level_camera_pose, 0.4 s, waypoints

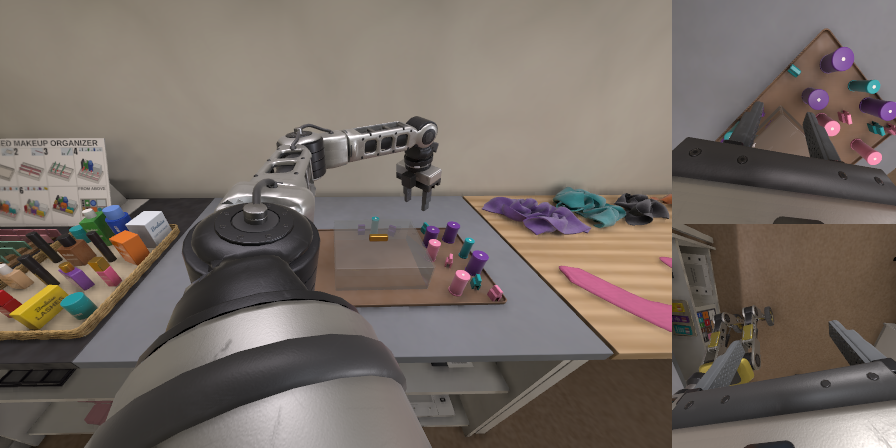R 361 49 -401, 0 100 0, 32 0 -95, 110. L 238 333 579, 21 97 14, 56 0 -83, 53. Base. Head 71 36. Camera 1273, 0 58 81, 100 0 0
R590512150500600500532500405110 L560583395521597514556500417053 B500500500 E500500

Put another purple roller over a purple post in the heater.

L592594392526593527572500430053
